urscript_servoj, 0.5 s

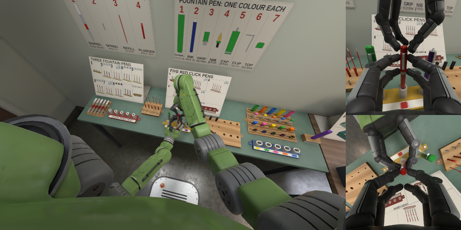R joints -30 29 13 64 129 135 97, 539 62 148, 0 0 -100, 47 88 0, 15, tips 18 -15 147, 18 16 146, -18 9 144, -18 -8 144. L joints -25 -14 -3 85 31 31 47, 519 72 102, 99 -15 -2, -15 -99 0, 10, tips 19 13 146, 18 -13 146, -18 -13 146, -18 14 145. Torso joints 806. Base. Camera 99 16 840, 51 11 -86, 22 -98 0
servoj([-0.5150, 0.5129, 0.2256, 1.1213, 2.2582, 2.3629, 1.6943]) # right
rq_move(226) # right
set_thumb([0.018, -0.015, 0.147]) # right
set_index([0.018, 0.016, 0.146]) # right
set_middle([-0.018, 0.009, 0.144]) # right
set_ring([-0.018, -0.008, 0.144]) # right
servoj([-0.4375, -0.2510, -0.0536, 1.4762, 0.5388, 0.5435, 0.8187]) # left
rq_move(234) # left
set_thumb([0.019, 0.013, 0.146]) # left
set_index([0.018, -0.013, 0.146]) # left
set_middle([-0.018, -0.013, 0.146]) # left
set_ring([-0.018, 0.014, 0.145]) # left
set_torso([0.806])
set_base([0.000, 0.000, 0.0000])

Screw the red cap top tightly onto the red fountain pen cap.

servoj([-0.5458, 0.5145, 0.3070, 1.0005, 2.2977, 2.3016, 0.7159]) # right
rq_move(210) # right
set_thumb([0.018, -0.019, 0.147]) # right
set_index([0.018, 0.019, 0.146]) # right
set_middle([-0.018, 0.018, 0.146]) # right
set_ring([-0.018, -0.019, 0.147]) # right
servoj([-0.4380, -0.2507, -0.0541, 1.4754, 0.5376, 0.5453, 0.8188]) # left
rq_move(255) # left
set_thumb([0.019, 0.008, 0.144]) # left
set_index([0.018, -0.005, 0.143]) # left
set_middle([-0.018, -0.006, 0.143]) # left
set_ring([-0.018, 0.004, 0.142]) # left
set_base([0.000, 0.000, -0.0002])
